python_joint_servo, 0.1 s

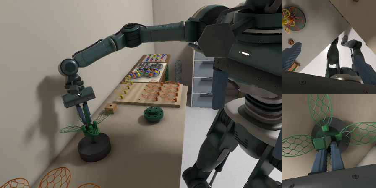R joints 90 33 -104 58 116 -76 93, 576 -215 125, -9 30 -95, 96 29 0, 10. L joints -10 133 32 127 134 -78 48, 312 236 345, 0 0 -100, -1 -100 0, 110. Torso joints 435. Base. Camera 512 404 518, -23 -86 -46, -95 30 -9
right.servo_j([1.567, 0.577, -1.823, 1.021, 2.031, -1.325, 1.628])
right.gripper.move(0.010)
left.servo_j([-0.174, 2.317, 0.565, 2.219, 2.338, -1.354, 0.840])
left.gripper.move(0.110)
torso.move(0.435)
base.move(0.000, 0.000, 0.000)

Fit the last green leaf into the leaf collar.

right.servo_j([1.565, 0.575, -1.824, 1.019, 2.031, -1.324, 1.628])
right.gripper.move(0.008)
left.servo_j([-0.175, 2.318, 0.565, 2.218, 2.338, -1.354, 0.840])
